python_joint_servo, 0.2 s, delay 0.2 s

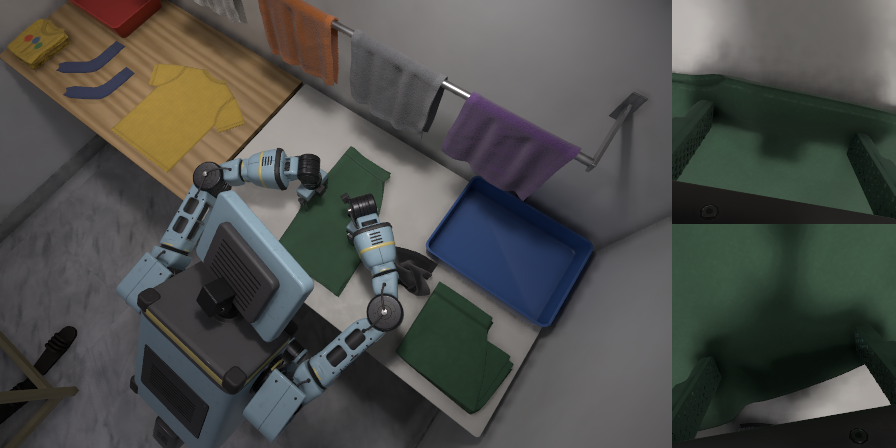R joints 139 19 -94 73 -81 92 -37, 625 -100 24, 0 0 -100, 100 1 0, 100. L joints 136 20 -89 73 95 -95 -35, 626 108 25, 0 0 -100, 100 1 0, 100. Torso joints 207. Base. Camera 264 -347 1267, 25 25 -94, 62 -78 -5
right.servo_j([2.419, 0.328, -1.637, 1.272, -1.412, 1.610, -0.643])
right.gripper.move(0.100)
left.servo_j([2.369, 0.346, -1.549, 1.279, 1.664, -1.666, -0.619])
left.gripper.move(0.100)
torso.move(0.207)
base.move(0.000, 0.000, 0.000)

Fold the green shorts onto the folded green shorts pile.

right.servo_j([2.405, 0.331, -1.642, 1.278, -1.421, 1.596, -0.641])
left.servo_j([2.354, 0.349, -1.552, 1.282, 1.653, -1.654, -0.619])
